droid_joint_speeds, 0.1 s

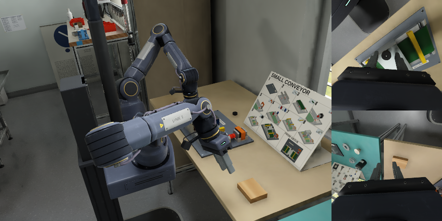R joints -52 -47 -54 140 -81 76 18, 257 -412 186, 28 -32 -91, -12 93 -36, 32. L joints 13 48 55 123 116 -64 -136, 331 54 110, 0 0 -100, 65 76 0, 47. Torso joints 577. Base. Camera -95 -1020 789, 24 85 -47, 94 -32 -11

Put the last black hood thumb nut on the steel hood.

[0.00, 0.00, 0.00, 0.00, 0.00, 0.00, 0.00, 0.71, 0.11, -0.19, 0.18, -0.18, 0.29, -0.20, -0.24, 0.57, -0.001, 0.000, 0.000, 0.00]
